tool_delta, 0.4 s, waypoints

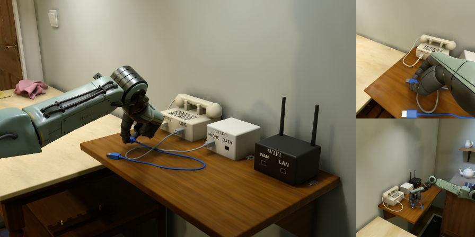R -136 388 1004, -38 87 32, 64 0 77, 3, tips 20 40 148, 21 71 149, 8 54 76, -14 52 67. Camera 424, 0 32 95, 100 1 0

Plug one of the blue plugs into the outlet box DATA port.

R499486467483500528497t501511497i502489497m500500500r500500500
